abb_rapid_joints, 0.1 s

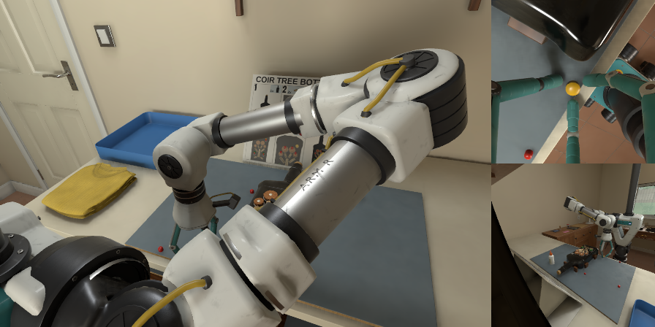R joints 128 30 -111 132 -77 70 90, 323 -38 20, 0 0 -100, -99 -11 0, 29, tips 0 -21 199, 18 10 199, -18 10 199. Torso joints 213. Camera 5 -362 576, 71 44 -55, 48 -87 -7
MoveAbsJ [127.6,29.5,-111.0,132.4,-76.5,69.8,89.5], vmax, fine, tool0;
g_MoveTo 28.7;
Set_thumb [0.0,-21.2,199.3];
Set_index [17.6,9.8,199.0];
Set_middle [-18.2,10.2,199.0];
Set_torso [213.0];

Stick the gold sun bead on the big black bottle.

MoveAbsJ [127.6,29.5,-111.1,132.5,-76.6,69.7,89.6], vmax, fine, tool0;
g_MoveTo 20.4;
Set_thumb [0.0,-16.7,197.8];
Set_index [12.6,7.3,197.5];
Set_middle [-12.7,7.3,197.5];
